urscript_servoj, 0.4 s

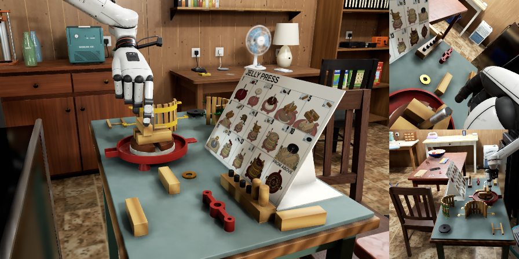R joints -9 7 112 -63 91 91, 511 -61 159, -4 0 -100, -10 -99 0, 79, tips 21 -2 177, 21 134 178, 9 63 92, -15 60 81, -31 59 74. Torso joints 400. Base. Camera 225 -959 414, 44 84 -31, 89 -46 0
servoj([-0.1578, 0.1189, 1.9620, -1.1036, 1.5962, 1.5813])
rq_move(108)
set_thumb([0.021, -0.002, 0.177])
set_index([0.021, 0.134, 0.178])
set_middle([0.009, 0.063, 0.092])
set_ring([-0.015, 0.060, 0.081])
set_little([-0.031, 0.059, 0.074])
set_torso([0.400])
set_base([0.000, 0.000, 0.0000])

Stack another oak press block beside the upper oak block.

servoj([-0.0132, 0.1246, 1.9390, -1.1540, 1.7491, 1.2455])
rq_move(100)
set_thumb([0.021, -0.005, 0.176])
set_index([0.021, 0.137, 0.178])
set_middle([0.009, 0.062, 0.105])
set_ring([-0.015, 0.057, 0.091])
set_little([-0.030, 0.057, 0.080])
